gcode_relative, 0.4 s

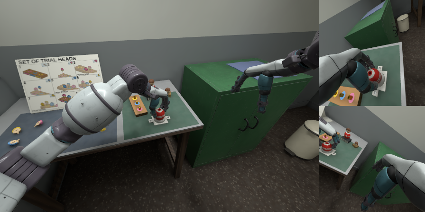R 592 -440 200, 0 0 -100, 100 0 0, 119, tips 21 -14 152, 30 130 154, 6 130 155. L 740 -110 59, 0 -1 -100, -63 78 -1, 45, tips 21 -25 153, 34 -92 155, 9 -90 154. Base. Camera 258 -17 474, 78 -15 -61, -19 -98 0

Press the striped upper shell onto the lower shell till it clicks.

T2 G91 G1 X0.0 Y-0.4 Z-10.8 A0.0 B0.0 C0.0 S30.1
